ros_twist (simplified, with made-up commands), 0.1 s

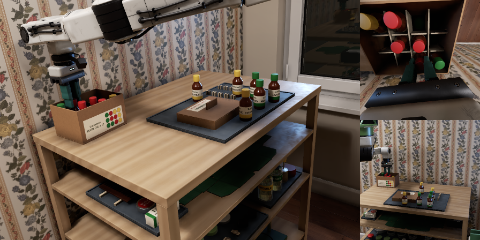R 977 152 95, 0 0 -100, -23 97 0, 23. Base. Camera 50 644 412, 64 -67 -38, -74 -66 -8

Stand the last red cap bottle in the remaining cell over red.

twist: {linear: {x: 0.000, y: 0.000, z: 0.000}, angular: {x: 0.00, y: 0.00, z: 0.00}}
gripper: {position: 0.000}
cmd_vel: {linear: {x: 0.000, y: 0.000}, angular: {z: 0.00}}
